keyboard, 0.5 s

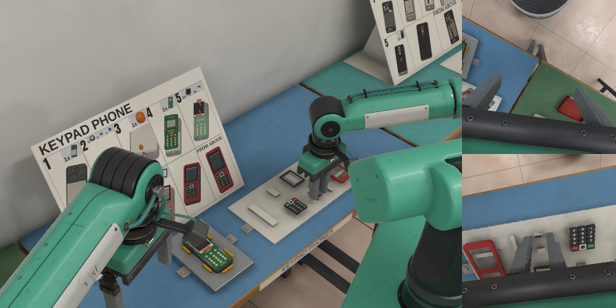R 201 959 1012, 0 100 0, -73 0 -68, 22. L -129 720 558, 0 100 0, -46 0 -89, 110. Camera 987, 0 64 77, 100 0 0

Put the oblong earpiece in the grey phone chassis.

R> f3
